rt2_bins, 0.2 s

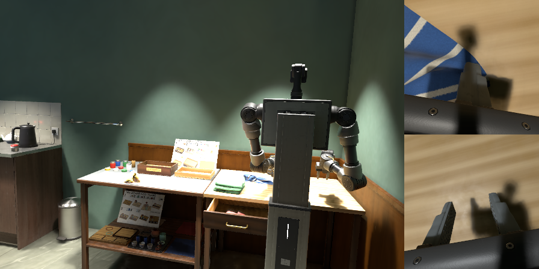R 458 -224 921, 47 2 -88, 4 -100 0, 48. L 580 98 817, 39 -5 -92, -31 -95 -8, 0. Base. Camera -1644 43 1423, 95 29 -12, 29 -96 3

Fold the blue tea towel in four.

0 128 128 128 128 128 128 143 118 116 128 128 129 119 247 128 128 128
